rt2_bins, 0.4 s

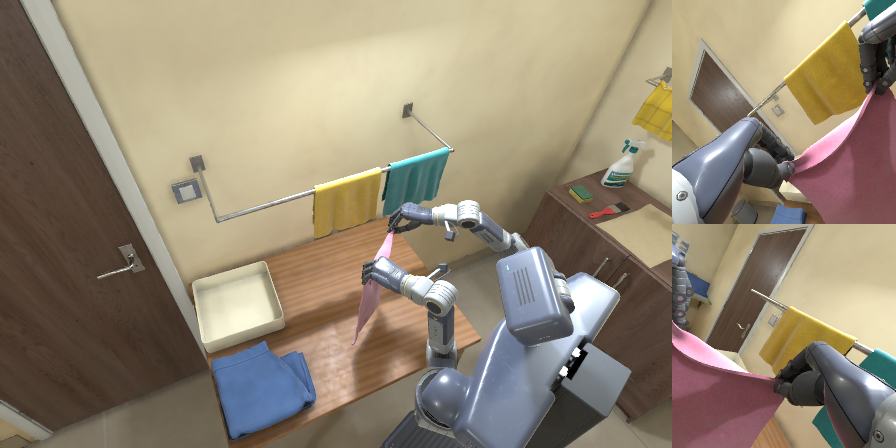R 518 -137 1217, 45 39 -81, 74 35 58, 0, tips 18 44 125, 21 55 127, 4 50 127, -13 47 121, -28 49 109. L 443 48 1222, 59 7 -81, -80 -10 -59, 1, tips 16 -38 124, 22 -53 126, 4 -54 126, -12 -47 122, -28 -49 109. Base. Camera 9 609 2159, 50 -48 -72, -69 -72 0

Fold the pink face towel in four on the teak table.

0 128 128 135 120 123 129 255 128 128 128 128 128 128 128 128 128 128 128 128 128 128 128 128 128 132 128 128 128 255 128 128 128 128 128 128 128 128 128 128 128 128 128 128 128 128 128 128
